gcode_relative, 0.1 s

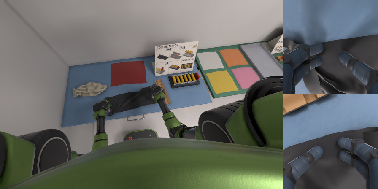R 484 -180 825, 0 0 -100, -99 14 0, 24, tips 0 -21 146, 12 20 146, -12 20 147. L 420 236 824, 0 0 -100, 99 -16 0, 24, tips 0 21 146, 12 -20 147, -12 -20 147. Base. Head -9 66. Camera 91 -9 1764, 40 -6 -91, -15 -99 0

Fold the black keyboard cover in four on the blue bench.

T1 G91 G1 X-0.2 Y0.0 Z-0.9 A0.0 B0.0 C0.0 S24.6
T2 G91 G1 X-1.8 Y0.2 Z-0.4 A0.0 B0.0 C0.0 S24.8
